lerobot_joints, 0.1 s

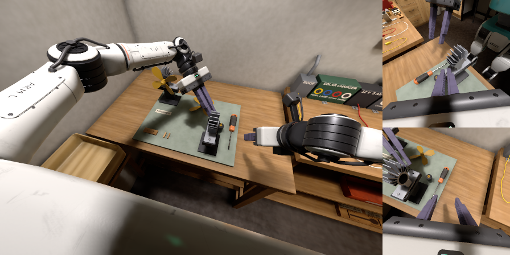R joints 83 50 -94 132 -131 75 74, 456 -138 148, 52 13 -84, 24 -97 0, 56. L joints 87 19 -102 49 -39 82 -98, 523 36 158, -36 -61 -71, -86 50 0, 8. Torso joints 395. Base. Head 15 53. Camera 142 19 556, 58 16 -80, 26 -97 0
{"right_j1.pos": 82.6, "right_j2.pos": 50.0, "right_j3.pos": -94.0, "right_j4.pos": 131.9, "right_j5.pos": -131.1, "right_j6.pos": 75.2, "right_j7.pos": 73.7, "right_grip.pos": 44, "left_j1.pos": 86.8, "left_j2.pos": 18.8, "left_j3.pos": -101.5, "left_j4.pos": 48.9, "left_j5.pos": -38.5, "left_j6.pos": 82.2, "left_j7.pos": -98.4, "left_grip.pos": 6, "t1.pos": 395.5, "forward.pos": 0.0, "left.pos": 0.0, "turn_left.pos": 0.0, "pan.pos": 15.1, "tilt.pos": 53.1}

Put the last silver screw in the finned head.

{"right_j1.pos": 82.6, "right_j2.pos": 50.0, "right_j3.pos": -94.0, "right_j4.pos": 131.9, "right_j5.pos": -131.1, "right_j6.pos": 75.2, "right_j7.pos": 73.7, "right_grip.pos": 44, "left_j1.pos": 86.6, "left_j2.pos": 19.0, "left_j3.pos": -101.6, "left_j4.pos": 49.3, "left_j5.pos": -38.6, "left_j6.pos": 81.8, "left_j7.pos": -98.4, "left_grip.pos": 0, "t1.pos": 395.5, "forward.pos": -0.1, "left.pos": 0.0, "turn_left.pos": 0.0, "pan.pos": 15.1, "tilt.pos": 53.0}
